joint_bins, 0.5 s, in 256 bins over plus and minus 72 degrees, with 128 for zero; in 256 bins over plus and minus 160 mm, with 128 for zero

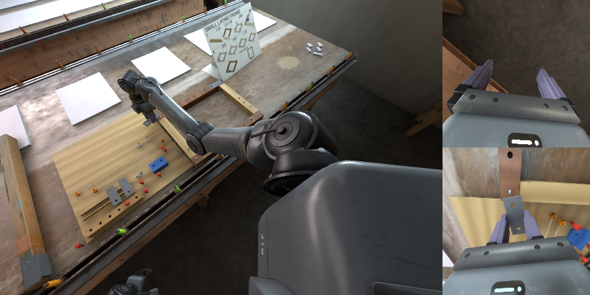R joints 42 19 31 60 -28 -107 -69, 571 -548 857, 0 0 -100, -87 49 0, 33. L joints 9 -2 -15 77 -7 -86 22, 463 128 618, 0 0 -100, 0 100 0, 94. Torso joints 372. Base. Head -83 60. Camera 168 -66 1488, 6 -49 -87, -99 -12 0

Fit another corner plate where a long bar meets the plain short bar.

125 136 136 128 134 128 134 54 128 128 128 128 128 128 128 255 128 128 128 128 128 128
